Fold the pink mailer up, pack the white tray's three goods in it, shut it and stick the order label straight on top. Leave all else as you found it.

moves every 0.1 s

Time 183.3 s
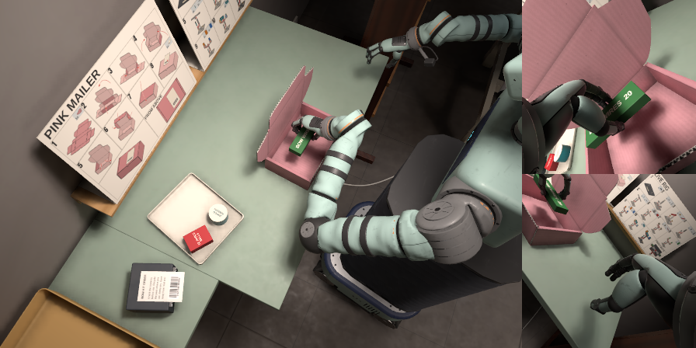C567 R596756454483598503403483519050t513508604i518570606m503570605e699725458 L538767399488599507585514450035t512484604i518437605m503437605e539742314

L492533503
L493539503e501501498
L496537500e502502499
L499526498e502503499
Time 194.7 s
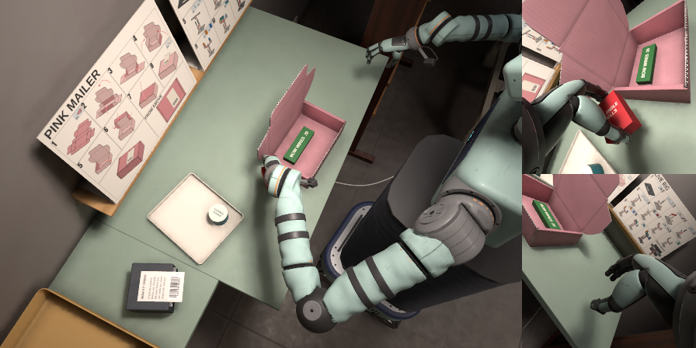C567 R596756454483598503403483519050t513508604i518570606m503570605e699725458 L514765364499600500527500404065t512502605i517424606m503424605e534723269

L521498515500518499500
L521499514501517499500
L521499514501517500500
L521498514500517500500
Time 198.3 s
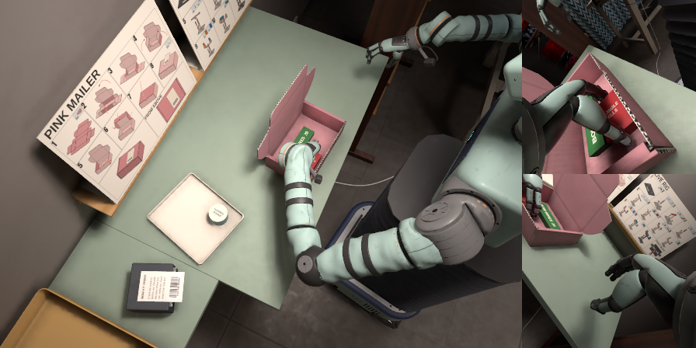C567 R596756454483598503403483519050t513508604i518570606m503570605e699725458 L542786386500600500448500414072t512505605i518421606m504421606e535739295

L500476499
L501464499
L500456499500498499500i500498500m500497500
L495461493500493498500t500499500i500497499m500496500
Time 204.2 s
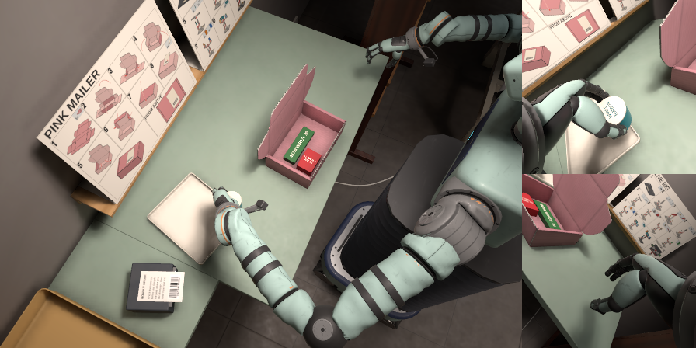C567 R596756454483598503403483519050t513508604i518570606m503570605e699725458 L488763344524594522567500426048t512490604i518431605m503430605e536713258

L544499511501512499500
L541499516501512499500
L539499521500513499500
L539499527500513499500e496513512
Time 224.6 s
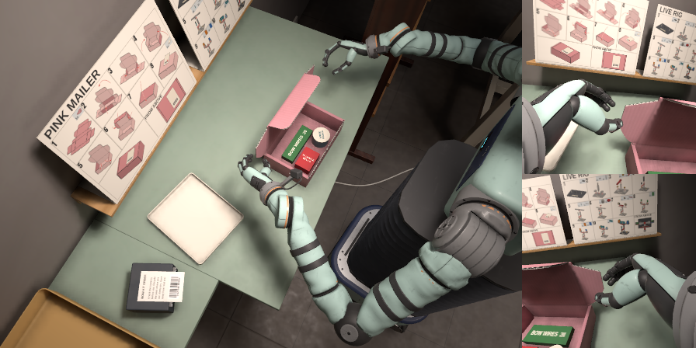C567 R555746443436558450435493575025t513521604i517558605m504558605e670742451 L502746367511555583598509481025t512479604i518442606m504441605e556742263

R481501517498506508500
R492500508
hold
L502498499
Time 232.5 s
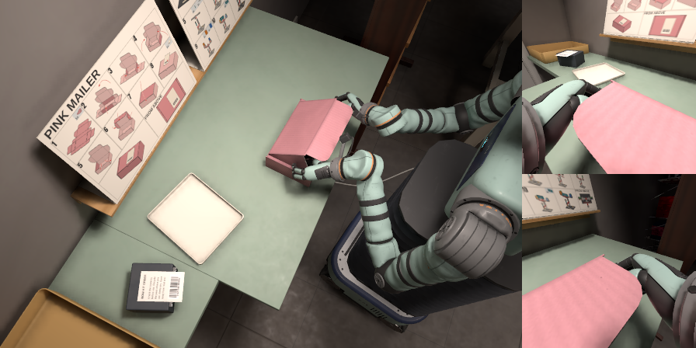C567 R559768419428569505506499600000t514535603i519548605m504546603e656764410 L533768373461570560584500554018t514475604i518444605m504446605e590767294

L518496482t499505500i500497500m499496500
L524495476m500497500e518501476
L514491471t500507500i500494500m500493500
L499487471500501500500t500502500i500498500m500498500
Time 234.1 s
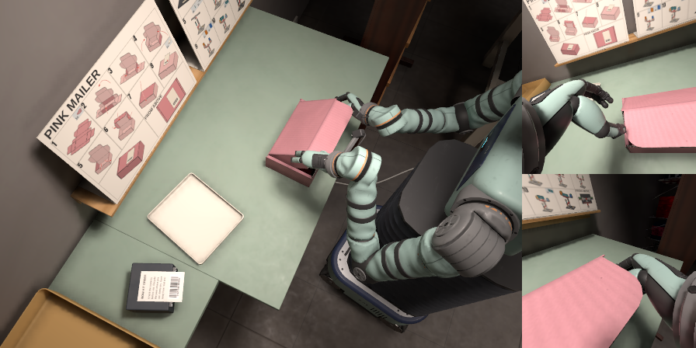C567 R559768419428569505506499600000t514535603i518547605m504546604e656764410 L538745369503590542599501490044t512489604i518432605m503432605e574762301

L514493522493513502500e483492518
L515496530494512503500e485491520
L518497538494512503500e483487523
L522497543495512503500e479483525
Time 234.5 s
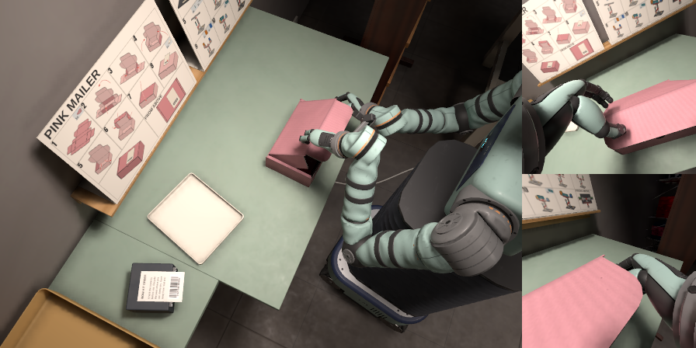C567 R559768419428569505506499600000t514535603i518547605m504546604e656765410 L544743381507595532595503470045t512489604i518432605m503432605e567758311

L522497544495512503500e477479526
L521497544495512503500e478477528
L519498539496510503500e481477525
L517501532497509503500e481478518
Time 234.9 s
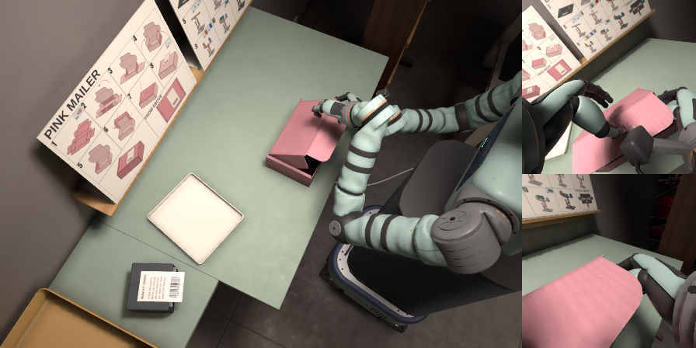C567 R559768419428569505506499600000t514535603i518547605m504546604e656765410 L553743400506597522589505454045t512489604i518432605m503432605e558748323

L511507519e486485506
Rt500516492i499484493m500499499 L504512507500502500500
Rt500506498i499495498m500500499 L501508501
Rt499500500i499500500m500501500
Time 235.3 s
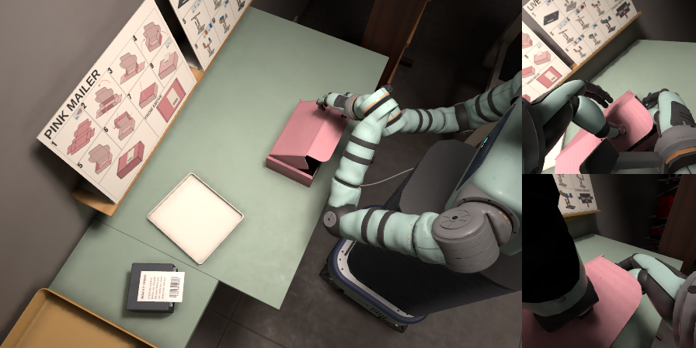C567 R559768419428569505506499600000t515534603i520547605m504545604e656764410 L556747405506598520586505450045t512489604i518432605m503432605e554745324

Rt499499500i499501500m500502501
R500500499t499499500i499502500m500503501
Rt499498500i500502500m500503501
Rt499498500i499503500m500503500
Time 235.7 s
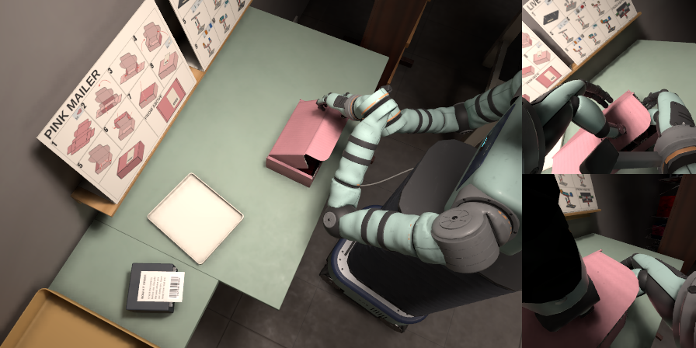C567 R559768419428569504506500600004t514533603i518550605m504548605e656764410 L556747406506598520586505450045t512489604i518432605m503432605e554745324

hold
L501499499
Rt500498500m500502500
R502498499t499495500i500502500m500504500
R506498499t499490501i500506500m500508501
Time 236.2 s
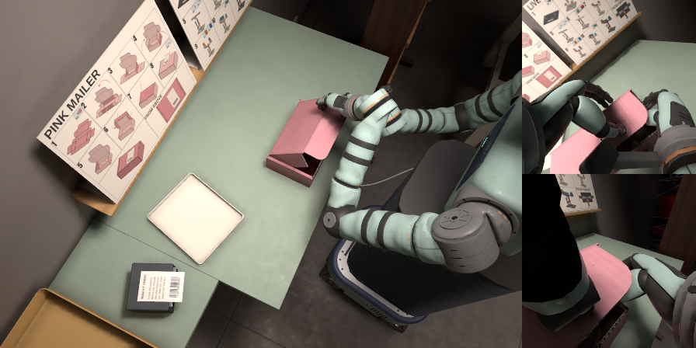C567 R559768419428570504506500600010t514529603i518553605m504552605e657764410 L556747405506598520586505450045t512489604i518432605m503432605e554745324

R512498498t499495501i500502500m500504501
R523497494t500493500i500505500m500505500e518504499
R533495491t500496500i500502500e526505497
R531491502t500492500i500507500m500507500e525503501
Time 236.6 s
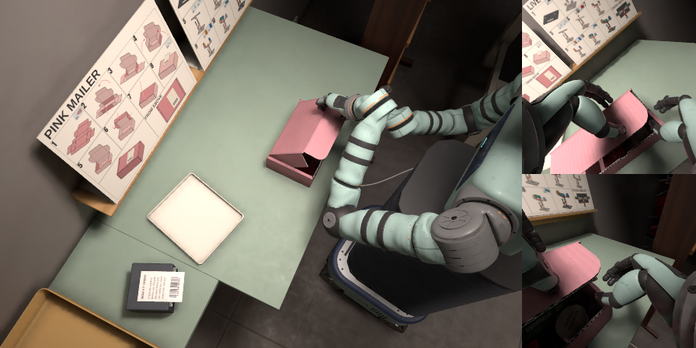C567 R568767417428569504506500600024t513521604i518558605m504558605e665766409 L556747405506598520586505450045t512489604i518432605m503432605e554745324

R524489514500499500500t500497500i500502500m500502500e521500510
R514492516504493499500t500495500i500505500m500504500
R506495513508487499500
R501497512509485499500m500503500
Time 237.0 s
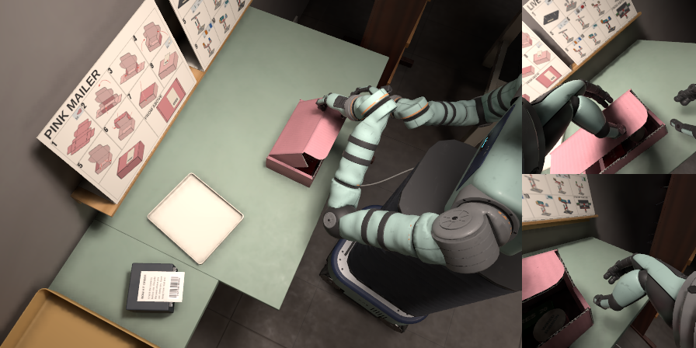C567 R575764423429570501495494600034t513516604i518563605m504563605e673764418 L556747405506598520586505450045t512489604i518432605m503432605e554745324

R498499511509484499500t500498500i500502500
R496500510509484499500e508478543
R495500509509484499500m500501500e506475541
R494501508509484498500 Lm501501500
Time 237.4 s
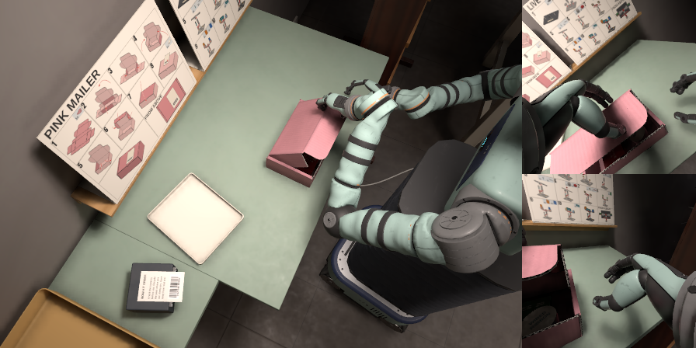C567 R573765427431572493471481594038t513514604i518565605m504564605e677755436 L556747406506598520586505450045t512489604i518432605m503432605e554745324

R494501508509484498500t500499500i500501500m500501500
R495500507509483499500
R495500506509483499500m500501500 Lm500501500
R494501507509484499500e499472526
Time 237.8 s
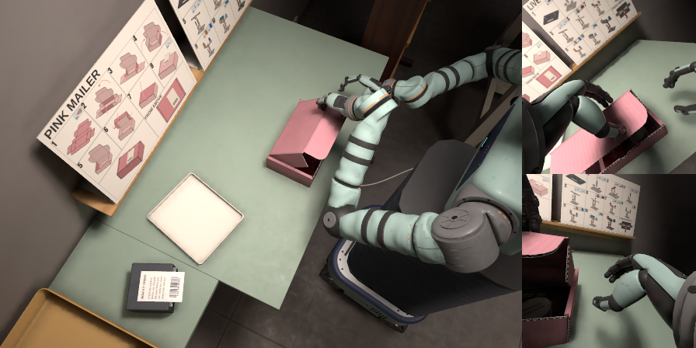C567 R571766431435575487449469580039t512514604i518565605m504565605e679744448 L556747406506598520586505450045t512489604i518432605m504432605e554745324

R494501507509484499500t500499500i500501500
R495500506509484498500
R495500505509485498500
R497499503505490499500 Lm499501500
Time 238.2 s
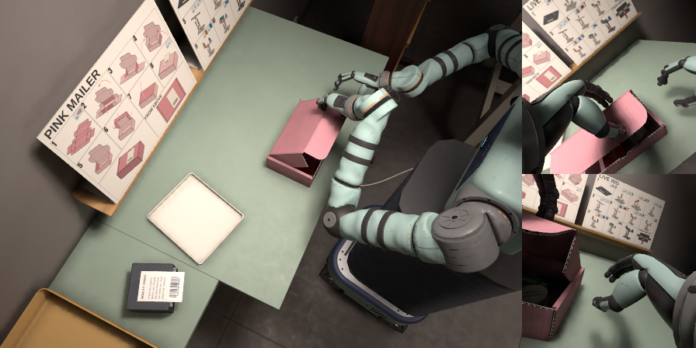C567 R568767434440578483431460560041t512513604i518566605m504566605e678734457 L556747406506598520586505450045t512489604i518432605m504432605e554745324

hold
hold
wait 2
L500499498
R499498498
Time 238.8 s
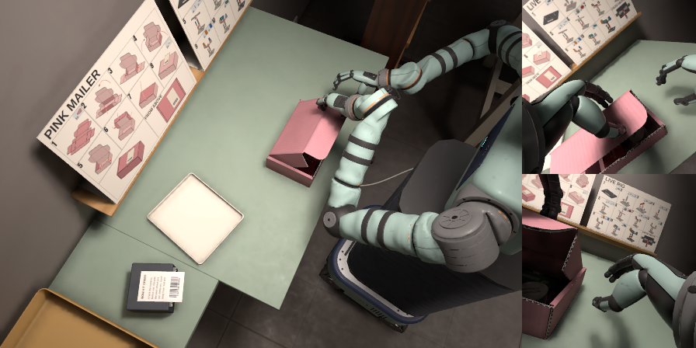C567 R568767434441579482429460558041t512513604i518566605m504566605e678732458 L556747406506598520586505449045t512489604i518432605m503432605e554745324

hold
R500499498
hold
Lm501502500
R499498500502496500500m500501500
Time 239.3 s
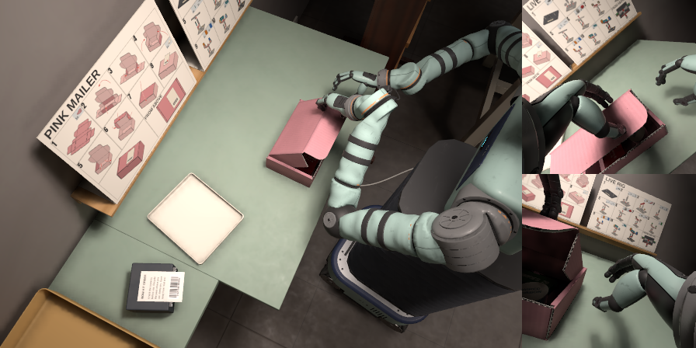C567 R568767434441579482429460558041t512513604i518566605m504566605e677732458 L556747405506598520586505450045t512489604i518432605m503432605e554745324

R496499503506490500500
R495500506509485499500t500499500i500501500
R494501506509484498500
R494501507509484498500
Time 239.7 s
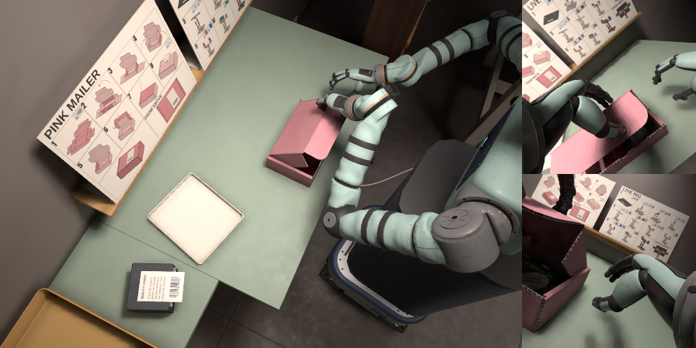C567 R565768436446582480419456538042t512512604i518567605m504567605e675725462 L556747405506598520586505450045t512489604i518432605m504432605e554745324

R494500507509484499500 L501499498m499501500
R494500506509484499500t500499500m500501500
R493501507510484498500
R492501508510483498500i500501500
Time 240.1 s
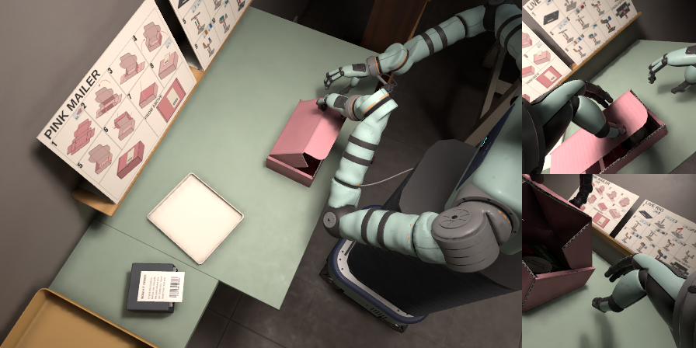C567 R563769440453586480412454510043t512512604i518567605m504567605e669716466 L556747405506598520586505450045t512489604i518432605m503432605e554745324

R490501508509483498500
R489502508509484498500t500499500m500501500
R489502506509484498500
R489502505509484499500i500501500 Lm500502499
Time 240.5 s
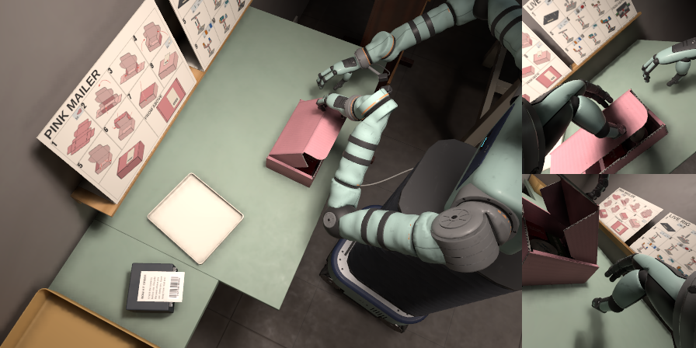C567 R558771443460590481412457481044t512511604i518568605m504568605e659707467 L556747405506598520586505450045t512489604i518432605m503432605e554745324

R488503505509484499500
R486504504508488498500
R485504503504494499500
R480506503 Lm500501500
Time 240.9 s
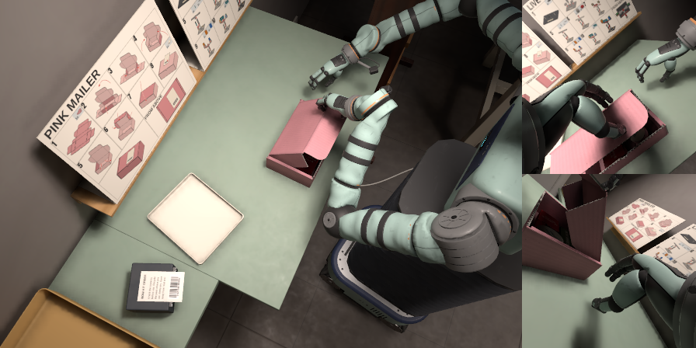C567 R552774446465592483417461461045t512511604i518568605m504568605e649705465 L556747405506598520586505450045t512489604i518432605m503432605e554745324

R471510505e471518485
R473509505
R487504502501501500500
hold
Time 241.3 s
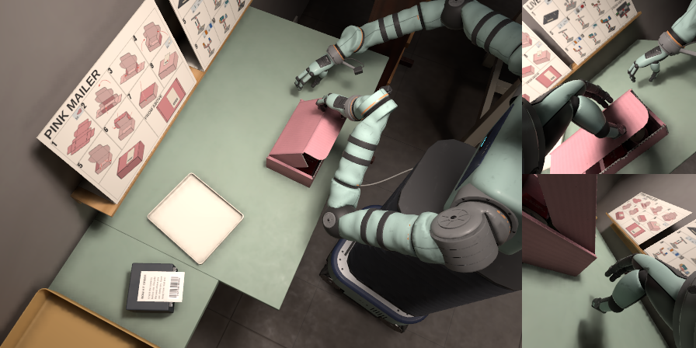C567 R542778448465592483416461461045t512511604i518568605m504568605e639710461 L556747405506598520586505450045t512489604i518432605m503433605e554745324

hold
Lm500500501
hold
R498500496 L500499499
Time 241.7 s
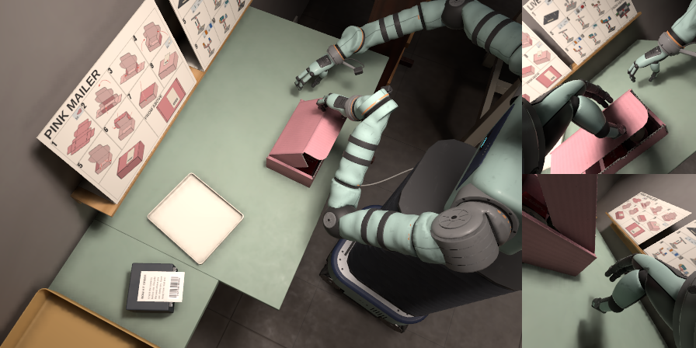C567 R542777448464592484416461461045t512511604i518568605m504568605e639710461 L556747405506598520586505450045t512489604i518432605m503432606e554745324

R490502482500499500500 L498501500499499498500
R483503468500498500500 L496503501498498495500
R484503467500498500500 L495503501497498494500
R489503472500498500500 L496503501498498495500
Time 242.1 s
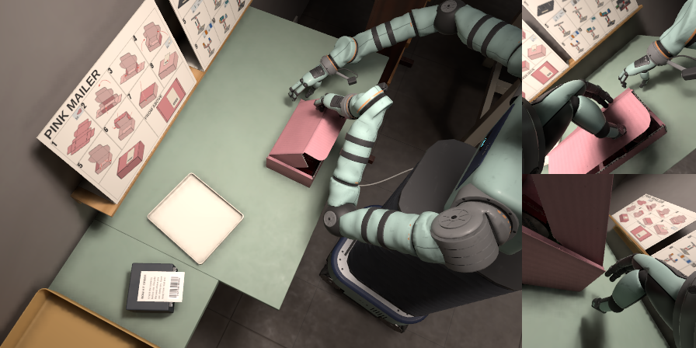C567 R536779438465592482417461460045t512511604i518568605m504568605e633712457 L555748406511598518587499451045t512490604i518432605m503432606e555745325

R499502480 L498502500
R507500488 L500500499500499500500m501500499
R506499494 L502500499501500504500
L502501499503500507500
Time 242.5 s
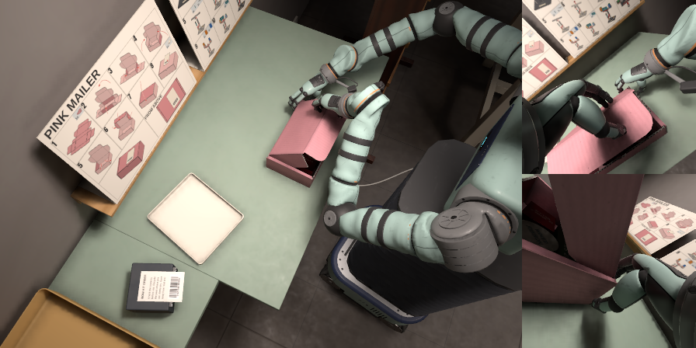C567 R537781432465592482418461459045t512511604i518568605m504568605e633713456 L554749406511598518588499452045t512490604i518432605m504432605e555745325

L502502498505500509500
L502503498505500509500m499500500
R501498499 L502503498505500509500
L501504498505500509500t501499500
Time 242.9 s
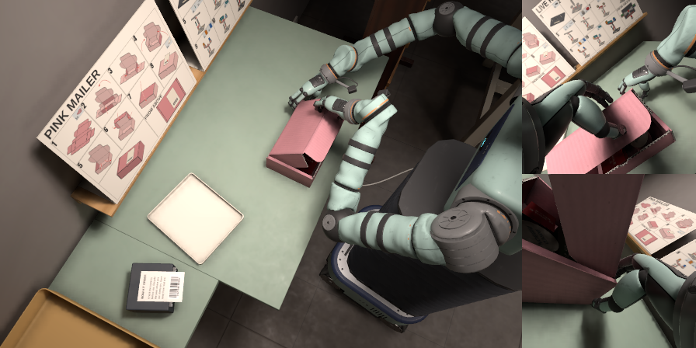C567 R537780432465592482418461459045t512511604i518568605m504568605e633713456 L554751406497597525587514453045t513490604i518432605m504432605e554746321

L502505498505500509500
L502506498505500509500m500500501
L501509499506500511500t500500501e493497490
L501512499507500513500e492496489
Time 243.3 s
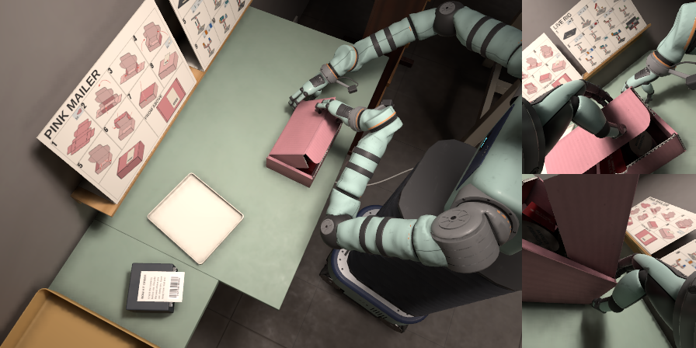C567 R537780432465592482418461459045t512511604i518568605m504568605e633713456 L554754406483593532584531455045t513489604i518432605m503431605e552746317

L500514499507500511500m500501500
L499515500505500508500
L497514501502500505500
L496512501501500502500t499500499i500501500
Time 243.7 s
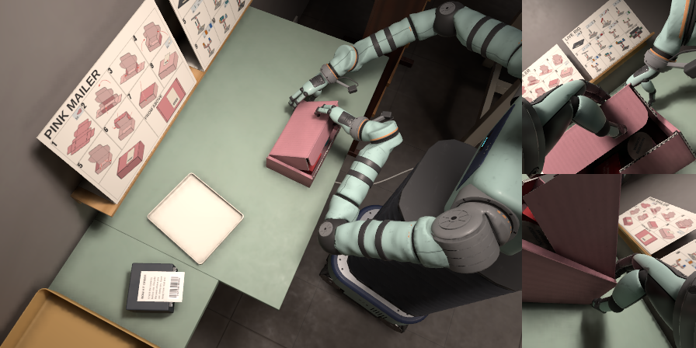C567 R537780432465592482418461459045t512511604i518568605m504568605e633713456 L554760407471587539579545457046t513490605i518432605m503432606e550745314

L497507500t500496499i500504500m500502499
Lt500493499i500505500m500503499
hold
Lm500503500
